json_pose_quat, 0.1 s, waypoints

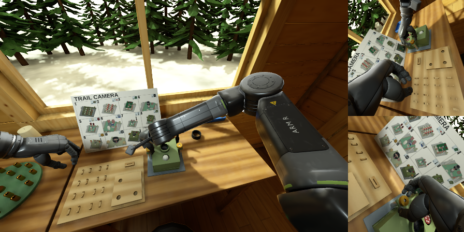R 441 22 84, 0 -1 -100, 89 45 -1, 34, tips 15 22 124, 24 71 125, 6 72 125, -10 41 64, -22 39 59. L 379 289 173, 0 0 -100, -51 86 0, 13, tips 15 -33 125, 24 -61 126, 7 -61 126, -10 -41 66, -22 -39 59. Base. Camera 96 -17 566, 74 -17 -65, -22 -98 1
{"right": {"position": [0.441, 0.022, 0.084], "rotation": [0.001, 0.524, 0.851, -0.004], "gripper": 0.034, "thumb": [0.015, 0.022, 0.124], "index": [0.024, 0.071, 0.125], "middle": [0.006, 0.072, 0.125], "ring": [-0.010, 0.041, 0.064], "little": [-0.022, 0.039, 0.059]}, "left": {"position": [0.379, 0.289, 0.173], "rotation": [0.001, -0.262, 0.965, 0.002], "gripper": 0.013, "thumb": [0.015, -0.033, 0.125], "index": [0.024, -0.061, 0.126], "middle": [0.007, -0.061, 0.126], "ring": [-0.010, -0.041, 0.066], "little": [-0.022, -0.039, 0.059]}, "base": [0.000, 0.000, 0.000]}

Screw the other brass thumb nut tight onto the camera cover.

{"right": {"position": [0.442, 0.022, 0.083], "rotation": [-0.002, 0.365, 0.931, -0.006], "gripper": 0.035, "ring": [-0.010, 0.041, 0.065], "little": [-0.022, 0.039, 0.060]}, "left": {"position": [0.379, 0.290, 0.172], "rotation": [-0.001, -0.257, 0.966, 0.001], "gripper": 0.012, "little": [-0.021, -0.039, 0.059]}}
